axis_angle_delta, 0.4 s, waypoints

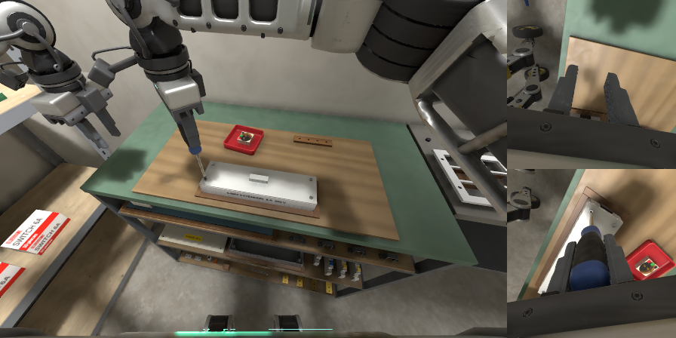R 404 126 207, 0 0 -100, 84 54 0, 29. L 444 335 169, 0 0 -100, 98 -20 0, 32. Base. Head 0 50. Camera 117 0 449, 64 0 -77, 0 -100 0

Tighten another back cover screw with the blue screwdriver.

right position: -0.1 0.0 0.4; rotation: 0.00 0.00 1.00 36.9; gripper: 0.0
left position: 0.0 0.0 0.0
base: 0.0 0.0 0.0
head: 0.0 -0.1
